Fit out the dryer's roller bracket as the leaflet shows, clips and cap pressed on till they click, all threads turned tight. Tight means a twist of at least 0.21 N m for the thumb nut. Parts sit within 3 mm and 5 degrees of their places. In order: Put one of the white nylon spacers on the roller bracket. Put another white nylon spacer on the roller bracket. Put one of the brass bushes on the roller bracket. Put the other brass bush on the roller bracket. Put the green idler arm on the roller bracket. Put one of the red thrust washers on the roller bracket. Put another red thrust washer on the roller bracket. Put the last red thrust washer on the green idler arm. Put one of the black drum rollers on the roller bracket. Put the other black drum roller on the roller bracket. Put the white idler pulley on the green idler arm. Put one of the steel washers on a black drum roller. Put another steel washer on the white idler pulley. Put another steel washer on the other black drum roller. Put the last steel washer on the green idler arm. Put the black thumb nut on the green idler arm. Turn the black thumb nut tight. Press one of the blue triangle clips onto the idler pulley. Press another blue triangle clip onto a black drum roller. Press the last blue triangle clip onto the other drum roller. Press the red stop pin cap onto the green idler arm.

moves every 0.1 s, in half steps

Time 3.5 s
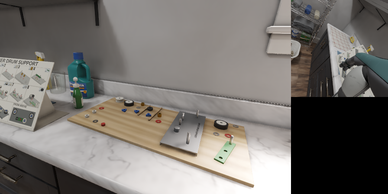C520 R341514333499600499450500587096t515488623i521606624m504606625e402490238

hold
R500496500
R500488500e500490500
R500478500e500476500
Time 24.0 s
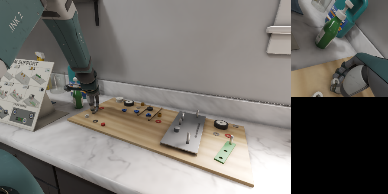C520 R437580432500600500496500600011t515533625i524559626m506560625e445465341

Ri499494498
hold
hold
R500492500
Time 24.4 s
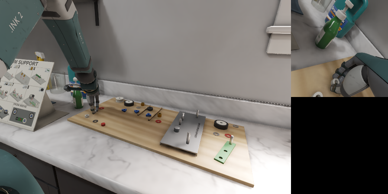C520 R437580432500600500496500600011t515533625i524558626m506559625e445465341

R500480500
R502458499
R506440498500502500500
R517426489500504500500
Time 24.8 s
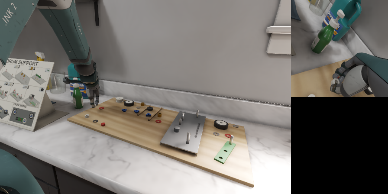C520 R438570431500600500497500600011t515533625i524558626m506559625e445461337

R531420481500506500500
R549430469500508500500
R565450459500512500500
R575472453498516501500
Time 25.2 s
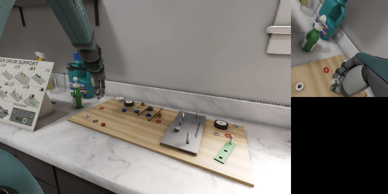C520 R448557425500600501503499600011t515533625i524558626m506559625e449452326

R583486450497516500500
R589496448499518498500
R592498445500520500500
R595500443500520500500
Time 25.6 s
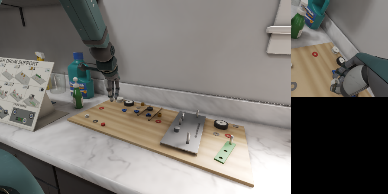C520 R468555413500600500519500598011t515533625i524558626m506559625e454447317

R595500443499520498500
R595500443499522498500
R595500443500522500500
R597500442500524500500
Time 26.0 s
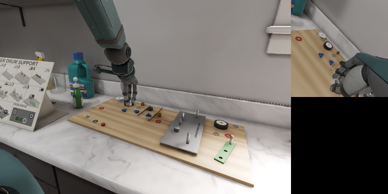C520 R485555402500600500532500595011t515533625i524558626m506559625e458444311

R597500442499524498500
R597500442499524498500
R597500442499524498500
R595500440499524498500
